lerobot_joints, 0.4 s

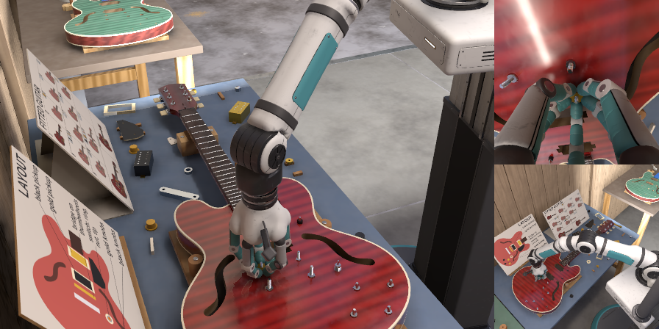R joints -40 71 60 0 49 96, 578 439 78, 0 0 -100, 57 -82 0, 14, tips 0 -15 146, 14 -5 147, 9 12 146, -9 12 146, -15 -5 146. Torso joints 884. Base. Camera 691 1168 802, -11 -82 -56, -99 15 -3
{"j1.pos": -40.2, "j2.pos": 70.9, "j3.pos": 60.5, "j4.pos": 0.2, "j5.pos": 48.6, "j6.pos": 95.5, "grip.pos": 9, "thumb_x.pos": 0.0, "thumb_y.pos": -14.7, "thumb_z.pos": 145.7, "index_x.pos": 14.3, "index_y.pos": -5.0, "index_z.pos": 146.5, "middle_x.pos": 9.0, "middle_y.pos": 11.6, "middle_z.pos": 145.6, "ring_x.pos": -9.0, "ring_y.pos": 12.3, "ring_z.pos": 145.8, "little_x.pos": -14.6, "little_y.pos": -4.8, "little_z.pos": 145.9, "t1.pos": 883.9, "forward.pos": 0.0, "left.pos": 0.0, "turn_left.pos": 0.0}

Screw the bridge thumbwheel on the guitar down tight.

{"j1.pos": -40.1, "j2.pos": 70.8, "j3.pos": 60.6, "j4.pos": 0.1, "j5.pos": 48.6, "j6.pos": 145.8, "grip.pos": 0, "thumb_x.pos": 0.0, "thumb_y.pos": -9.6, "thumb_z.pos": 143.1, "index_x.pos": 5.5, "index_y.pos": -1.9, "index_z.pos": 141.7, "middle_x.pos": 4.0, "middle_y.pos": 7.6, "middle_z.pos": 142.6, "ring_x.pos": -4.5, "ring_y.pos": 5.5, "ring_z.pos": 141.5, "little_x.pos": -6.6, "little_y.pos": -4.8, "little_z.pos": 141.9, "t1.pos": 884.0, "forward.pos": 0.0, "left.pos": 0.0, "turn_left.pos": 0.0}
